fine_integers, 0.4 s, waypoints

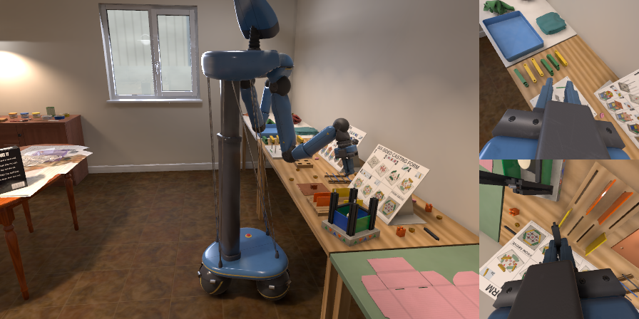R 270 -587 1003, 10 -32 -94, -42 85 -33, 11. L 481 448 1195, 66 38 -65, 50 -87 0, 26. Base. Camera -758 -1672 1523, 37 87 -31, 92 -39 1
27018,-58737,100334,-6806,29965,-5225,1090,48131,44799,119465,-25811,-6912,-11921,2590,0,0,0

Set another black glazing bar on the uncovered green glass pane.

20362,-71720,103511,-4076,31183,-5104,0,48117,44778,119478,-25804,-6916,-11916,2590,3,14,1
